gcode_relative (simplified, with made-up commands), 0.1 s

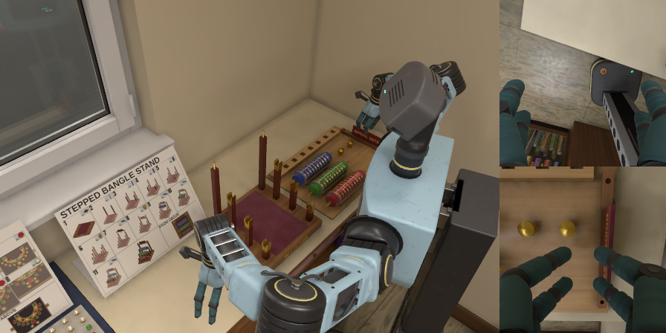R 245 -696 119, 16 -4 -99, -30 -95 -1, 21, tips 19 -19 131, 19 19 131, -19 19 131, -19 -19 131. L 367 299 256, 0 0 -100, 0 -100 0, 112, tips 19 66 131, 19 -66 131, -19 -66 131, -19 66 131. Base. Camera 50 791 1174, 32 -67 -66, -90 -43 0

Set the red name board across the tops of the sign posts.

T1 G91 G1 X-2.6 Y-6.6 Z-3.5 A0.0 B0.0 C0.0 S21.7
